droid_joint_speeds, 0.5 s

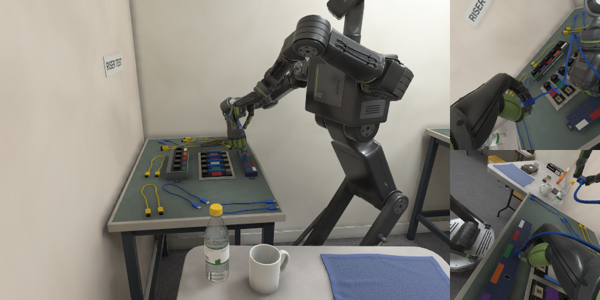R joints 9 57 -19 110 91 -77 -47, 334 -249 64, -19 6 -98, 26 97 1, 0, tips 15 40 124, 16 56 126, 7 44 69, -10 41 60, -22 40 55. L joints 117 -3 -112 111 -118 67 -82, 405 -115 228, 14 8 -99, -90 42 -10, 12, tips 14 -32 124, 23 -59 125, 6 -59 125, -10 -43 56, -22 -42 51. Torso joints 457. Base. Camera 862 927 553, -33 -88 -35, -94 35 -1

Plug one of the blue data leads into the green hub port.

[0.00, 0.00, 0.00, 0.00, 0.00, 0.00, 0.00, 0.84, 0.000, -0.016, 0.000, -0.002, 0.016, 0.000, 0.000, 0.000, 0.007, 0.000, -0.002, 0.010, 0.000, 0.000, 0.002, 0.00, 0.00, 0.00, 0.00, 0.00, 0.00, 0.00, 1.00, 0.000, 0.000, 0.000, 0.000, 0.000, 0.000, 0.000, 0.000, 0.000, 0.000, 0.000, 0.000, 0.000, 0.000, 0.000, 0.000, 0.000, 0.000, 0.000]
